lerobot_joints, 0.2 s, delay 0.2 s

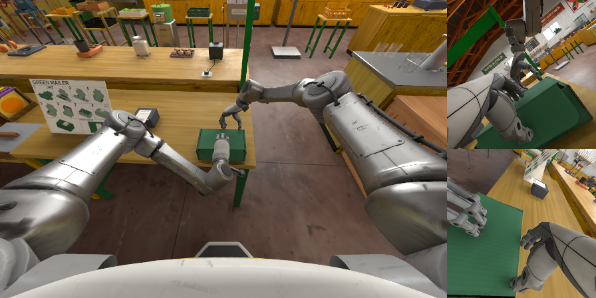R joints 85 26 -119 44 -21 46 116, 732 -43 888, -16 -12 -98, 33 93 -17, 71, tips 11 7 133, 24 94 135, 7 94 135, -11 94 131. L joints 70 26 -115 109 -9 -98 129, 591 -5 884, 58 0 -81, -81 1 -58, 71, tips 11 -6 134, 25 -93 136, 6 -94 135, -12 -94 131. Torso joints 771. Base. Head 0 52. Camera 132 0 1463, 62 0 -79, 0 -100 0
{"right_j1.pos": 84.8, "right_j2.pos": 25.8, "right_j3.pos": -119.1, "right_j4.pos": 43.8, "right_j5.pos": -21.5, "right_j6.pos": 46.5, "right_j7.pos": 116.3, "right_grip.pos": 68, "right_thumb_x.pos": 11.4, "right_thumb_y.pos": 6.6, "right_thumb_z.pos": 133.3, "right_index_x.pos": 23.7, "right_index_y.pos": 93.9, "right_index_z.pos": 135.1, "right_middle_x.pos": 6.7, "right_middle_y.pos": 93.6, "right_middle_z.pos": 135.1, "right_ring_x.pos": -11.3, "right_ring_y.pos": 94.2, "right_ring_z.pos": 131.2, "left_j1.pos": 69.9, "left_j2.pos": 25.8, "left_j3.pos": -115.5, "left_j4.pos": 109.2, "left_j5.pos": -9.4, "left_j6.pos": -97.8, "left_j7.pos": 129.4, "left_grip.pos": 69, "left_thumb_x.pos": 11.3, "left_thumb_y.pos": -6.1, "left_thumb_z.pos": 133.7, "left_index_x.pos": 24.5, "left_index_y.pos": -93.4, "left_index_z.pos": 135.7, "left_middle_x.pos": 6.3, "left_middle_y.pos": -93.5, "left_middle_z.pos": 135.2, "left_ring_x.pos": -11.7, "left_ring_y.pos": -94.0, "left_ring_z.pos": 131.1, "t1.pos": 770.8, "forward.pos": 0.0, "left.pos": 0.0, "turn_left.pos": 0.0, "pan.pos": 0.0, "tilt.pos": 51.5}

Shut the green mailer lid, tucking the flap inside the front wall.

{"right_j1.pos": 84.4, "right_j2.pos": 25.9, "right_j3.pos": -118.8, "right_j4.pos": 44.0, "right_j5.pos": -21.3, "right_j6.pos": 46.4, "right_j7.pos": 115.8, "right_grip.pos": 54, "right_thumb_x.pos": 12.5, "right_thumb_y.pos": 11.8, "right_thumb_z.pos": 134.3, "right_index_x.pos": 26.7, "right_index_y.pos": 92.9, "right_index_z.pos": 136.1, "right_middle_x.pos": 6.7, "right_middle_y.pos": 93.8, "right_middle_z.pos": 135.1, "right_ring_x.pos": -11.2, "right_ring_y.pos": 93.9, "right_ring_z.pos": 131.2, "left_j1.pos": 70.2, "left_j2.pos": 26.3, "left_j3.pos": -115.5, "left_j4.pos": 109.3, "left_j5.pos": -10.1, "left_j6.pos": -97.2, "left_j7.pos": 129.6, "left_grip.pos": 52, "left_thumb_x.pos": 13.3, "left_thumb_y.pos": -21.3, "left_thumb_z.pos": 133.7, "left_index_x.pos": 24.5, "left_index_y.pos": -93.0, "left_index_z.pos": 135.7, "left_middle_x.pos": 6.3, "left_middle_y.pos": -93.5, "left_middle_z.pos": 135.2, "left_ring_x.pos": -11.7, "left_ring_y.pos": -94.0, "left_ring_z.pos": 131.0, "t1.pos": 770.7, "forward.pos": 0.1, "left.pos": 0.1, "turn_left.pos": 0.0, "pan.pos": 0.1, "tilt.pos": 51.5}
